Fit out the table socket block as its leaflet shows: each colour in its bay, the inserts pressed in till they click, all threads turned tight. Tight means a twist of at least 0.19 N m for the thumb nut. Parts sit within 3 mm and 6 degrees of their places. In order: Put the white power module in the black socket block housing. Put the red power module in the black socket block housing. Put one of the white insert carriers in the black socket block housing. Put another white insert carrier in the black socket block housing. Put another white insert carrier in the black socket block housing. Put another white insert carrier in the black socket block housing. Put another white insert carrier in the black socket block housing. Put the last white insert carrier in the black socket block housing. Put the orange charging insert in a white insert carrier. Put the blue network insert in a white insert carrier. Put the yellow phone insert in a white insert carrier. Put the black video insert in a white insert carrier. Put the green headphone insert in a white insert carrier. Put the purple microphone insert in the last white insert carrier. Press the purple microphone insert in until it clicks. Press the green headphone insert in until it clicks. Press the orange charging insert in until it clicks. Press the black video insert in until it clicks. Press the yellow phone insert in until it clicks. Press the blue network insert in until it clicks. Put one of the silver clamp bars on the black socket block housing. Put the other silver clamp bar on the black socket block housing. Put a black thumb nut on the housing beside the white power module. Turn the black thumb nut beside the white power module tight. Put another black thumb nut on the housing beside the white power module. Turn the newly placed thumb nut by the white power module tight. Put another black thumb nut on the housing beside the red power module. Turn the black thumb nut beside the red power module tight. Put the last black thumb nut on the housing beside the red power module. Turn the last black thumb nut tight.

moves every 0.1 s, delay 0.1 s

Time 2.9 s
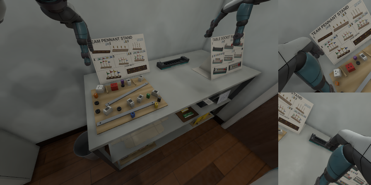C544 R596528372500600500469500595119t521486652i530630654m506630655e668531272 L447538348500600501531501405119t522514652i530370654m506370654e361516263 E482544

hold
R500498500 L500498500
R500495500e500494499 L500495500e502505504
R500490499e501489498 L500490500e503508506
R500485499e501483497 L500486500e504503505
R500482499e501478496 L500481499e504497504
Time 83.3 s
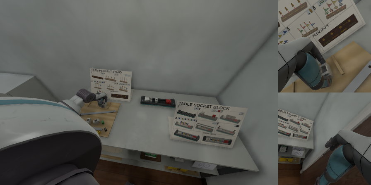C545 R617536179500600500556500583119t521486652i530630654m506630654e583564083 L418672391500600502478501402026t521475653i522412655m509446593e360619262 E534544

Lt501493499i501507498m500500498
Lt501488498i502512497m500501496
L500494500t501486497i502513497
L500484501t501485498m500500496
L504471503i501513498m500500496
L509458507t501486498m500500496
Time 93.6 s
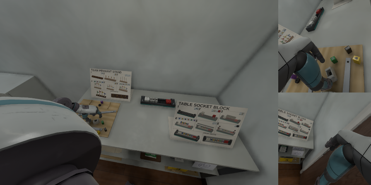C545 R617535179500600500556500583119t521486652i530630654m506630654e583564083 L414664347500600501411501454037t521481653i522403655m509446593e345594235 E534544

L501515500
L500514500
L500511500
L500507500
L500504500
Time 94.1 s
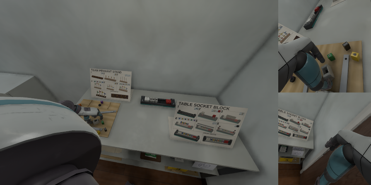C545 R617535179500600500556500583119t521486652i530630654m506630654e583564083 L414671347500600501411501454037t521481653i522403655m509446593e346596236 E534544

hold
hold
hold
Lt500497500i500504500
Lt500495500i500505500
Li500505500
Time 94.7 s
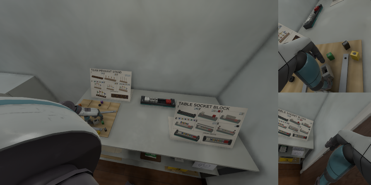C545 R617535179500600500556500583119t521486652i530630654m506630654e583564083 L414672347500600501411501454033t521479653i522406655m509446593e346596236 E534544

Lt500496500i500506500
Lt500496500i501506500
Lt500496500i501506500
Lt500496500i501506500
Lt500497499i500504499
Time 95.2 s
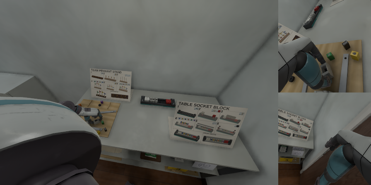C545 R617535179500600500556500583119t521486652i530630654m506630654e583564083 L414672347500600501411501454025t521475654i522413655m509446593e346596236 E534544

Lt501492498i501509498m500500497
Lt501486497i501513497m500501496
L500494500i502513497
L500484500t501485498i502514497m500500496
L505472505500499500500m500500496
L513461514500497500500m500500496
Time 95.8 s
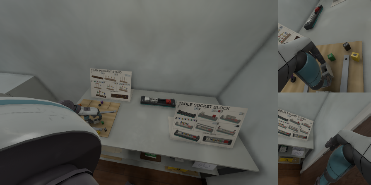C545 R617535179500600500556500583119t521486652i530630654m506630654e583564083 L414667347500600501411501454023t521473653i522414655m509446587e345594236 E534544

L524463526500494500500m500500496
L535475538500491500500
L542487544500490500500m500500496
L546493546500489500500
L547496545500489500500
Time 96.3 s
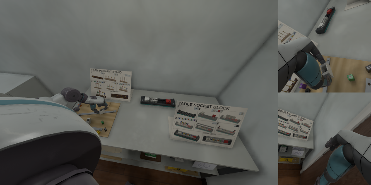C545 R617535179500600500556500583119t521486652i530630654m506630654e583564083 L431653364500600501419500442023t521473653i522414655m509446581e345597261 E534544

L549496542501489499500m500498498
L547496537501489499500
L544497531501490500500
L541498528501491500500e515497548
L539498524501492499500e517498543
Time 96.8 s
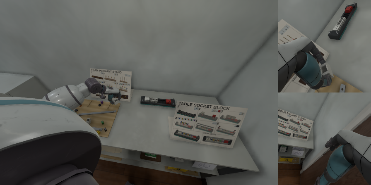C545 R617535179500600500556500583119t521486652i530630654m506630654e583564083 L456651385499600500432499427024t521473653i522414655m509444579e354598293 E534544

L538498520501492499500
L538500517501492499500
L540500516501492500500
L542500514501492500500
L543500513501492499500
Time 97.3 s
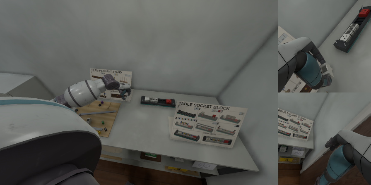C545 R617536179500600500556500583119t521486652i530630654m506630654e583564083 L477650396500600500444500417024t521473653i522414655m509444579e370608310 E534544

L549501512501491499500
L557502511500490500500
L562503508501489500500
L565504505501489500500
L565505502501489500500
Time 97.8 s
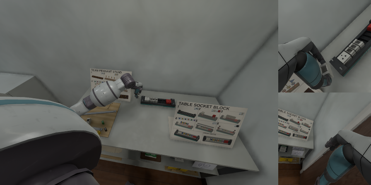C545 R617536179501600500556500583119t521486652i530630654m506630654e584564083 L503651401501600500459500409024t521473653i522414655m509444579e394623320 E534544

L565504500501489500500
L562505497501489501500
L558505496501490501500
L549506496501492500500
L539506496501494500500
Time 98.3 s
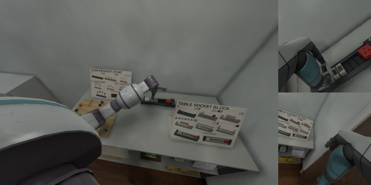C545 R617536179500600500556500583119t521486652i530630654m506630654e583564083 L537653402501600500479500402024t521473653i522414655m509444579e432636326 E534544

L527507497500496500500
L515508498500497500500
L506507499
hold
hold
